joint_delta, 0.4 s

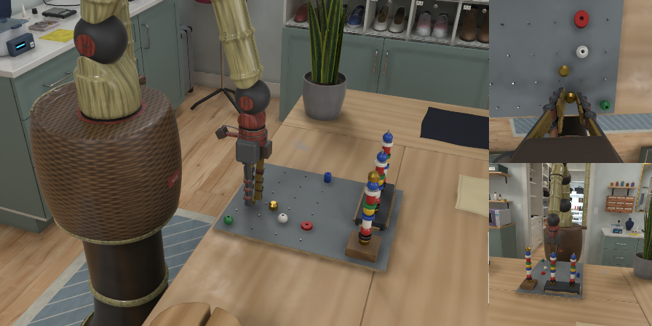R joints 2 11 46 108 0 15 -2, 432 -17 50, -1 0 -100, -1 -100 0, 23. Torso joints 378. Base. Camera 800 -1042 833, -30 79 -53, 94 35 0

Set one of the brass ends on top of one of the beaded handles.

R474462442494499604528490
